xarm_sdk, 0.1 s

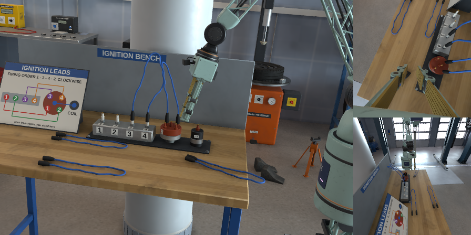R 752 128 193, 25 10 -96, 22 -97 -5, 34. Base. Camera 604 1558 692, 12 -93 -34, -99 -15 7
arm.set_servo_cartesian([751.7, 128.2, 193.3, -177.3, -15.5, 12.2])
arm.set_gripper_position(163)
base.move(0.0, 0.0, 0.0)

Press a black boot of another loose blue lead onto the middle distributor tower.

arm.set_servo_cartesian([735.3, 134.2, 190.3, -175.1, -21.2, 4.5])
base.move(0.1, 0.0, 0.0)
